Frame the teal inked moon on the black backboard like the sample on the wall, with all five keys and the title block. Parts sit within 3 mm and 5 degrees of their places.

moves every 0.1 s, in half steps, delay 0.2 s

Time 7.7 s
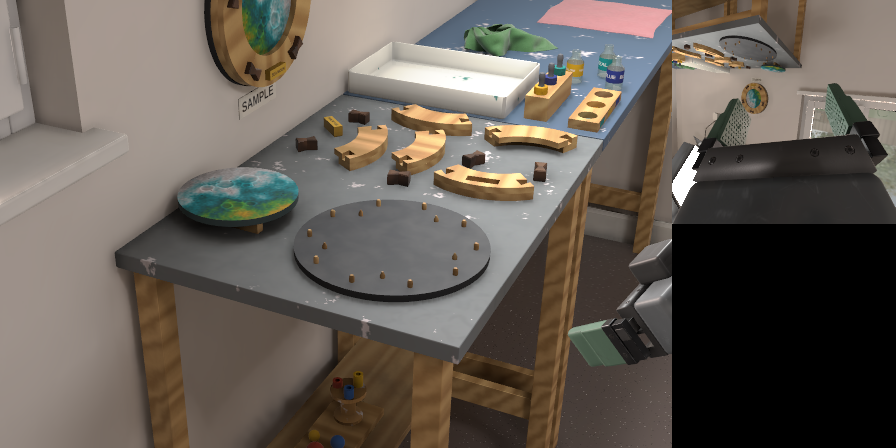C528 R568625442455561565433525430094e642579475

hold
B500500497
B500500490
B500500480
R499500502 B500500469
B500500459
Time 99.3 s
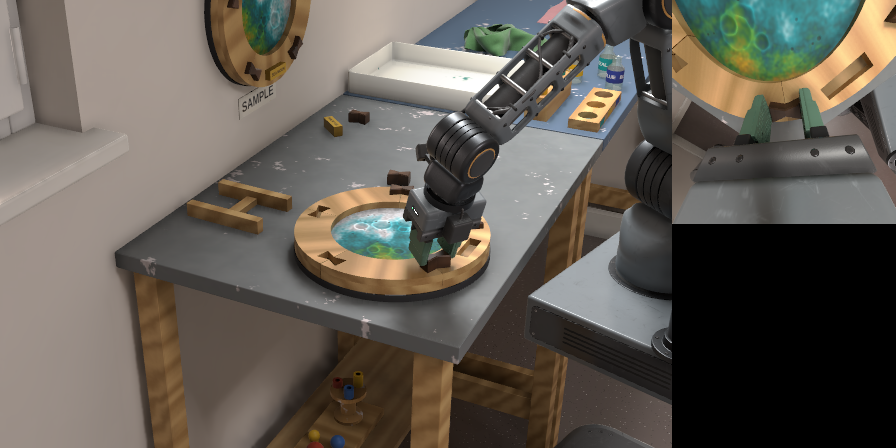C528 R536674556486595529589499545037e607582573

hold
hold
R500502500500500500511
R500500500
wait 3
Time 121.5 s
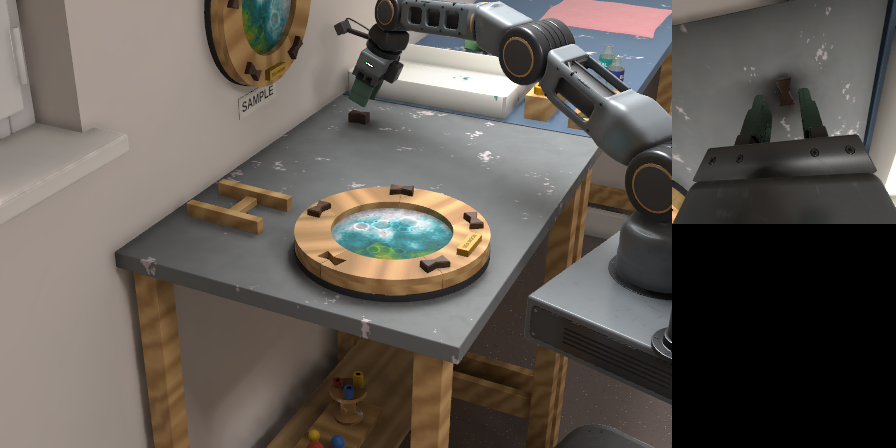C528 R512676713466593515542500591036e583626640

hold
hold
hold
hold
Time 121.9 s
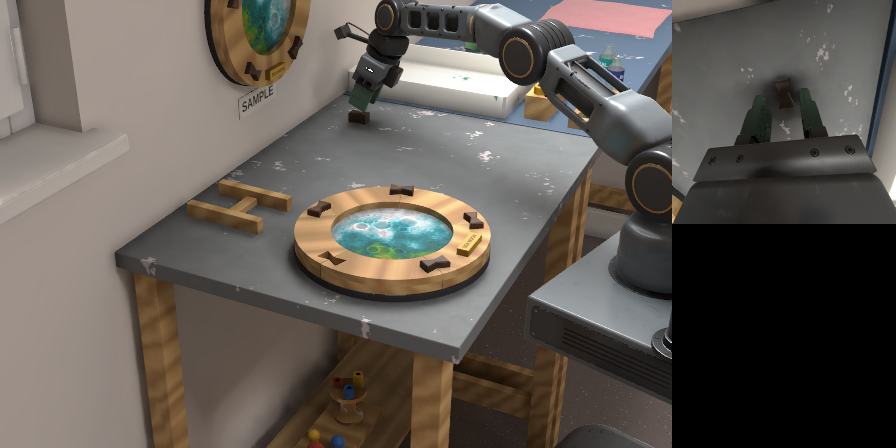C528 R512677713466593516542500591036e583626640

R500512500
R500526500
R500530500
R500522500
R500512500
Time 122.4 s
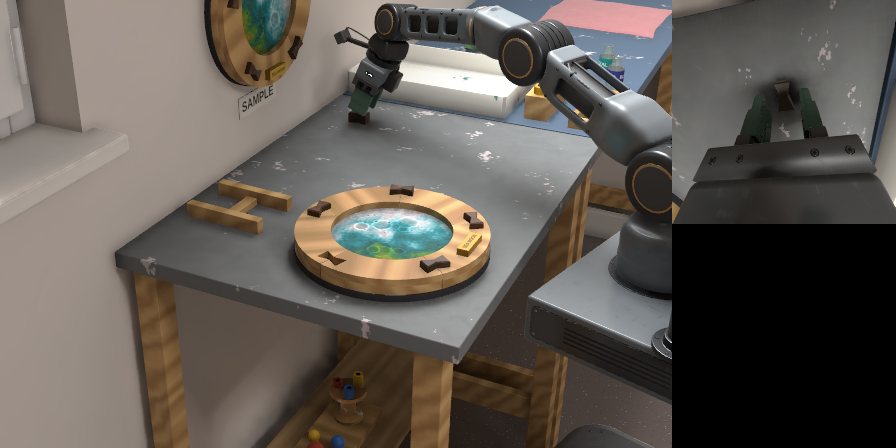C528 R512681713466593516542500591036e583626640

hold
hold
R500498500500500503464
R500500500
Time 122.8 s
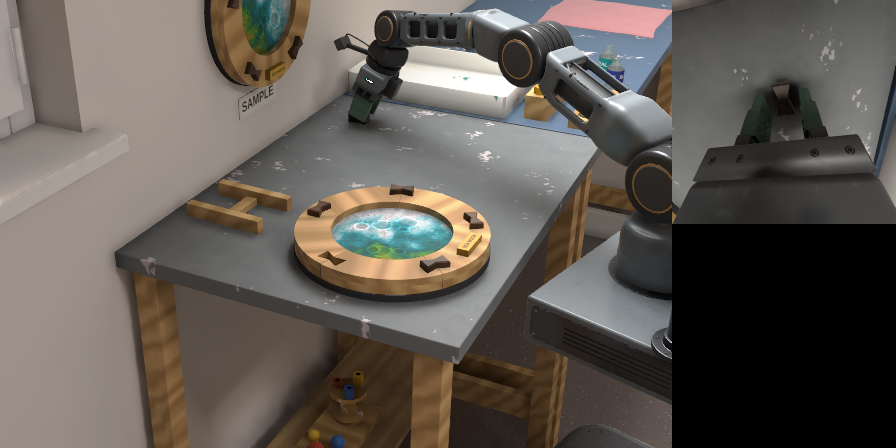C528 R512683713466593516542500591036e583627640

R501500498500500500500
hold
R500500500
hold
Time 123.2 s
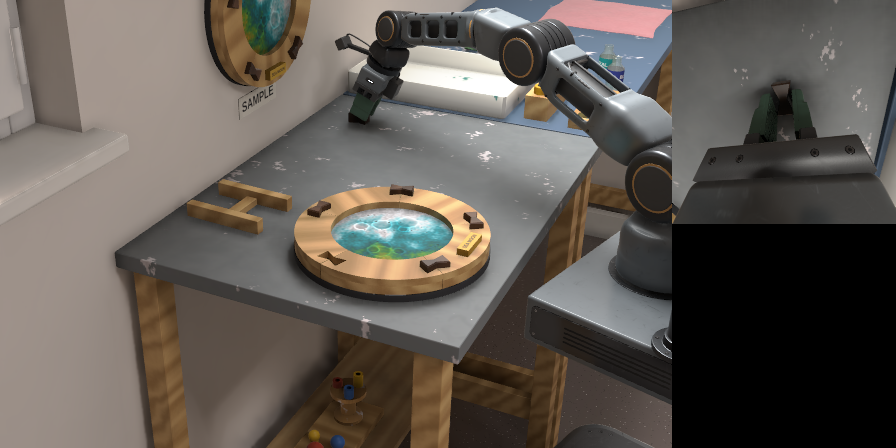C528 R512683713465592516542500591021e583626640

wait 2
R500486500
R500470497
R498452480500502500500
R496446456500504500500
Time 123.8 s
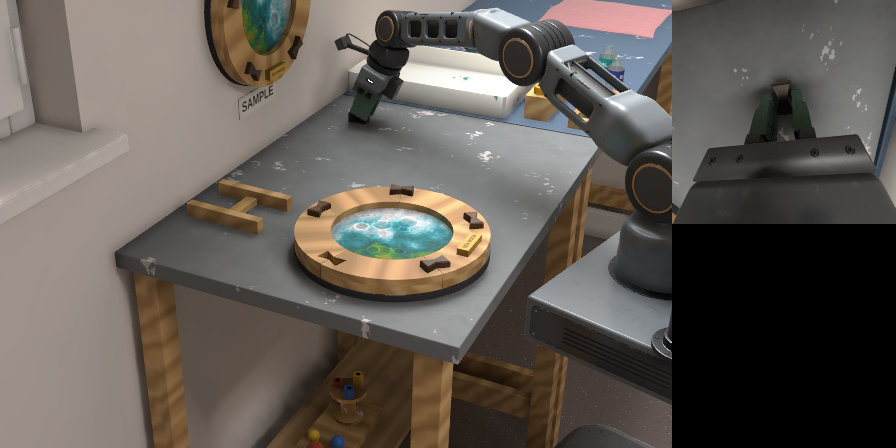C528 R512681713465592516542500591020e583625640

R495446422500506500500
R493452395500506500500
R491462379500506500500
R492472374498508499500
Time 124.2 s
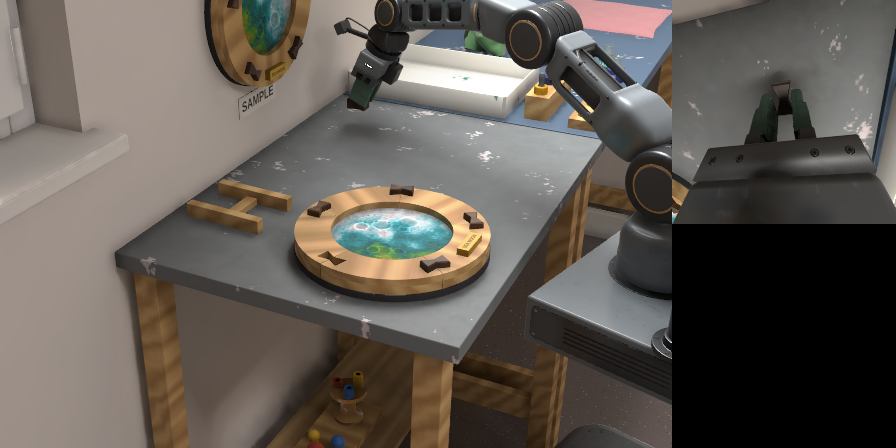C528 R511669699465592517545500589020e586609629

R492480371498508499500
R493484370498508499500
R493490370500508500500
R492494371500508500500
